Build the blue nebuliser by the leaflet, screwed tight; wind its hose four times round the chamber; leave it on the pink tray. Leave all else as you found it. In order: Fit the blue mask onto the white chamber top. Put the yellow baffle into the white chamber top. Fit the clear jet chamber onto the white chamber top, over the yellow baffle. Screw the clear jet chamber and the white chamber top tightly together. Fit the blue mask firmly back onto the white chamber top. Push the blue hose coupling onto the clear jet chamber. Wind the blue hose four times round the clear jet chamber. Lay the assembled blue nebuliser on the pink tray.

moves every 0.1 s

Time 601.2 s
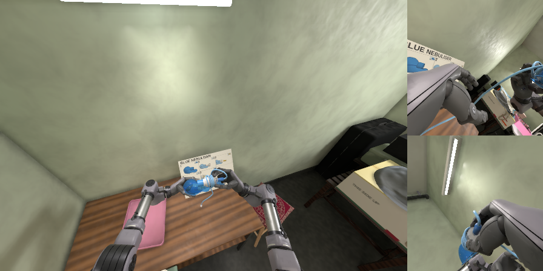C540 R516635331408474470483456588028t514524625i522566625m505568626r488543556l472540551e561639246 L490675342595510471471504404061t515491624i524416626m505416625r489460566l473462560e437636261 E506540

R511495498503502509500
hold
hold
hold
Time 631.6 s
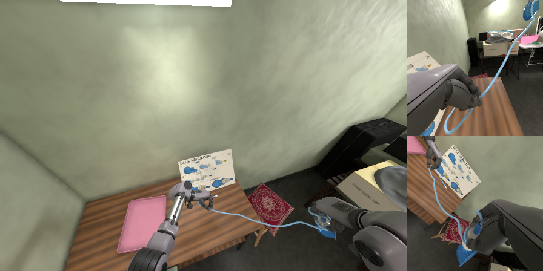C540 R608634292528596503467507594026t514525625i522565625m505568626r488543556l472540551e615633204 L510703330540586468422513438000t515463626i521447626m505450626r488457556l472460551e461636258 E506540

R497446541527495490500 L509482511497496496500
R492447539527495493500 L505483511496494496500
R487448540527495495500 L502482513495492495500
R482451542527495499500 L496484514493490495500
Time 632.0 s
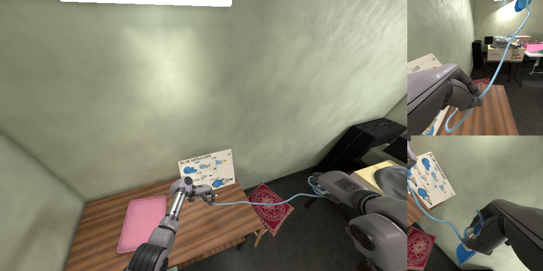C540 R606612310536584539460476588026t514525625i522565625m505568626r488543556l472540551e606637218 L513696335548581467429514431000t515463626i521447626m505450626r488457556l472460551e461634260 E506540

R478454544527495503500 L492485515492489494500
R474458545526495506500 L490489513490487494500
R471461545525494509500 L490494509488486493500
R467465544524493512500 L490499505486486493500
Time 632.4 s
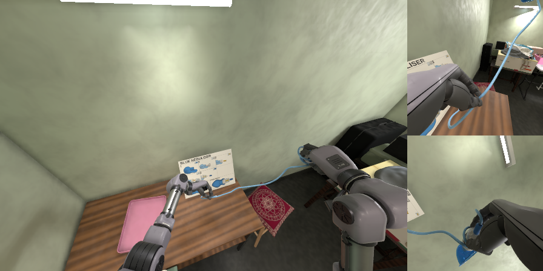C540 R596594329526567569457444571026t515525625i522565625m505568626r488543556l472540551e590639233 L510691340560572466443509419000t515463626i521447626m505450626r488457556l472460551e458634261 E506540

R463466544524491515500 L491501503485486492500
R459467541523490518500 L493503501485487491500
R457468538521488521500 L495503500486487490500
R456469533519487523500 L496503499486487490500
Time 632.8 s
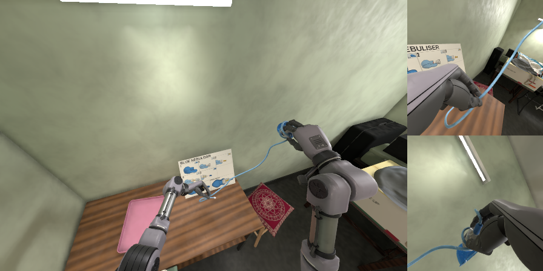C540 R579579347501546589467416544026t515525625i522565625m505568626r488543556l472540551e574638244 L508691341575556465460496409000t515463626i521447626m505449627r488457556l472460551e454636260 E506540

R457472526516486525500 L497502498487489491500
R458473521514485527500 L499501498488490491500
R460474517511485527500 L500500499490491491500
R463477512508484527500 L501499498491492492500
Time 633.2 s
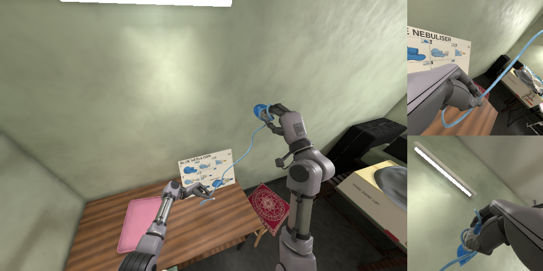C540 R561567357471523593493403522026t515525625i522565625m505568626r488543556l472540551e562635250 L507691340586540468472485405000t515463626i521447626m505449627r488457556l472460551e452640256 E506540

R465478508506483527500 L501498498492492492500
R470481504503483524500 L502498499494493493500
R474483502502483522500 L502498499495495494500
R480487500500485518500 L502498500497496495500
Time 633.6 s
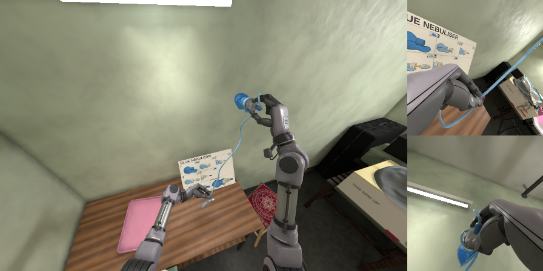C540 R547558359445503583523404519026t514525625i522565625m505568626r488543556l472540551e555632253 L508689340592529473479478405000t515463626i521447626m505449627r488457556l472460551e452643253 E506540

R484490499499487515500 L501498499497497496500
R490494499499491509500 L500499499498498498500
hold
hold
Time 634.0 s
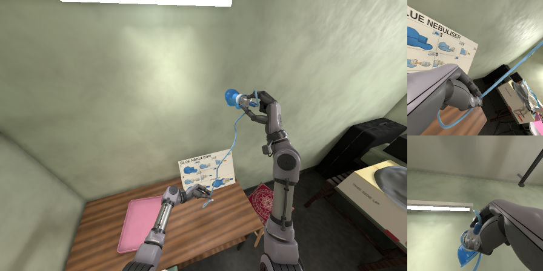C540 R542555358434495575534409524026t514525625i522565625m505568626r488543556l472540551e553631254 L508689340594525476482476405000t515463626i521447626m505449627r488457556l472460551e452644251 E506540

hold
hold
hold
hold
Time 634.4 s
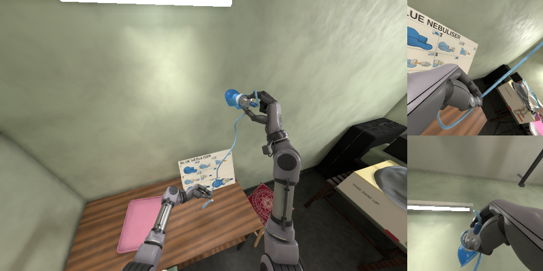C540 R542555358434495575534409524026t514525625i522565625m505568626r488543556l472540551e554631254 L509689340594525476481476405000t515463626i521447626m505449627r488457556l472460551e452644251 E506540

hold
hold
hold
hold
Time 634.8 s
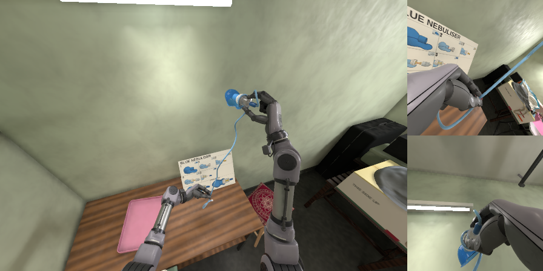C540 R542555358434495575534409524026t514525625i522565625m505568626r488543556l472540551e554631254 L509689340594525476481476405000t515463626i521447626m505449627r488457556l472460551e452644251 E506540

hold
hold
hold
R506502500501505496500 L501501499501501501500
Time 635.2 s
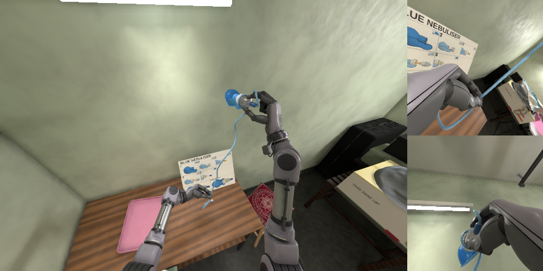C540 R542555358434495575534409524026t514525625i522565625m505568626r488543556l472540551e554631254 L509689340594525476481476405000t515463626i521447626m505449627r488457556l472460551e452644251 E506540

R513506501502511491500 L501502498502503502500
R520509501503515486500 L501502498503504503500
R522510500503516483500 L501502499504504504500
R525512498502518481500 L500502499505504505500
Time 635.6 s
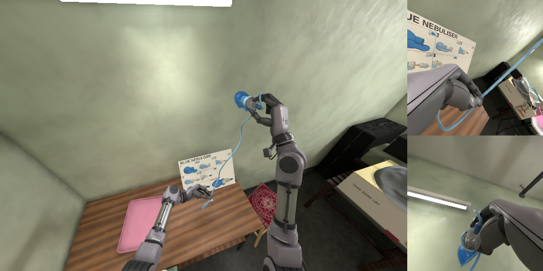C540 R549559359449503586521403515026t514525625i522565625m505568626r488543556l472540551e556633253 L509690339592529472478479405000t515463626i521447626m505449627r488457556l472460551e452643252 E506540

R526514497501518480500 L500502499505505505500
R526515495499516479500 L498502501506505506500
R527516494497515477500 L498501503507506506500
R526518491495513477500 L498501504507506506500
